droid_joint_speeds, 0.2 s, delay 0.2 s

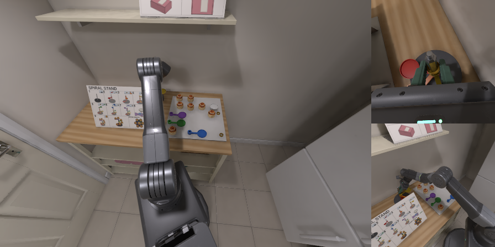R joints 16 70 31 41 62 105, 849 -139 988, 47 47 -74, 71 -71 0, 25. Torso joints 541. Base. Head -24 50. Camera -96 -33 1578, 58 -26 -77, -41 -91 0

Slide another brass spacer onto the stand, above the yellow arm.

[0.00, 0.03, -0.02, 0.01, 0.00, -0.01, 0.61, 0.000, 0.000, 0.000, 0.00, 0.00, 0.00]
